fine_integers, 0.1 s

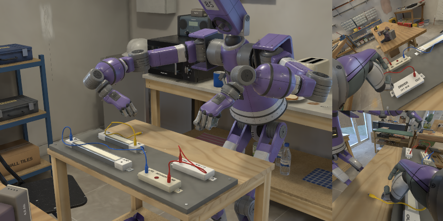R 509 -216 109, -47 -2 -88, -4 100 0, 12, tips 18 28 106, 17 66 108, 6 43 74, -10 40 66. L 579 270 186, 6 -22 -97, -100 4 -7, 12, tips 18 -28 107, 17 -66 108, 6 -43 74, -10 -40 66. Base. Camera 1591 1153 689, -65 -69 -31, -72 69 -1
50883,-21551,10851,475,-26498,109,1182,1785,2786,10608,1736,6609,10757,635,4326,7397,-996,4032,6582,57869,27020,18595,20792,-21899,3036,1201,1765,-2789,10652,1731,-6642,10793,602,-4338,7365,-1027,-3988,6551,0,0,0

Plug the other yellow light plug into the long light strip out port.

50917,-21472,10831,473,-26493,122,1205,1777,2768,10611,1696,6662,10757,633,4324,7392,-994,4042,6553,57894,27124,18561,20790,-21894,3047,1249,1688,-2792,10674,1729,-6618,10781,571,-4370,7373,-1029,-3987,6561,164,-1341,17
